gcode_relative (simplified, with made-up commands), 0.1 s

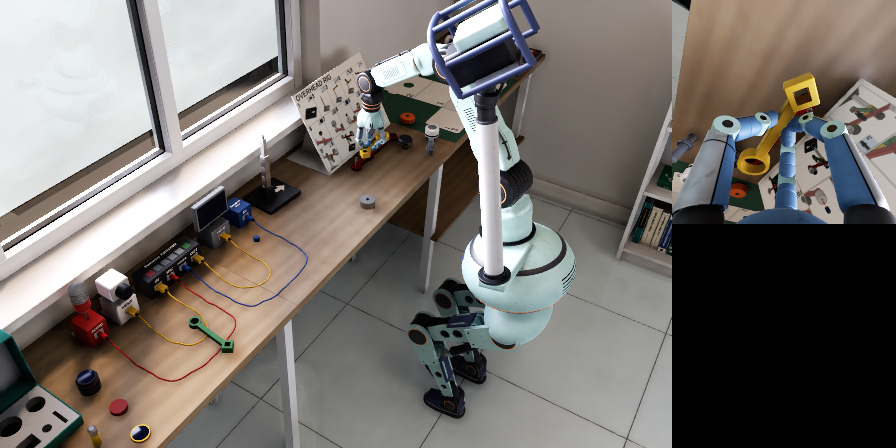R 475 -86 105, 1 -1 -100, 100 5 1, 7, tips 0 -15 145, 5 8 143, -4 8 142. Base. Camera -505 1546 1309, 44 -64 -63, -83 -57 0

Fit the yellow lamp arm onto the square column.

G91 G1 X6.8 Y4.5 Z22.9 A0.1 B-0.2 C4.3 S48.6
